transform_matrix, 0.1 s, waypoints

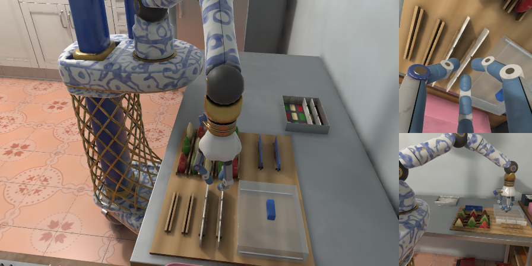R 336 -515 101, 0 -1 -100, 100 2 0, 20, tips 0 -17 147, 16 9 146, -15 9 147. Base. Camera 354 -1044 629, -10 80 -60, 99 13 2
matrix: -0.016 1.000 0.000 0.336 1.000 0.016 -0.005 -0.515 -0.005 0.000 -1.000 0.101; gripper: 0.020; thumb: 0.000 -0.017 0.147; index: 0.016 0.009 0.146; middle: -0.015 0.009 0.147
base: 0.000 0.000 0.000

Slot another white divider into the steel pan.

matrix: -0.015 1.000 -0.014 0.317 1.000 0.015 -0.011 -0.545 -0.011 -0.014 -1.000 0.086; gripper: 0.019; middle: -0.016 0.009 0.146
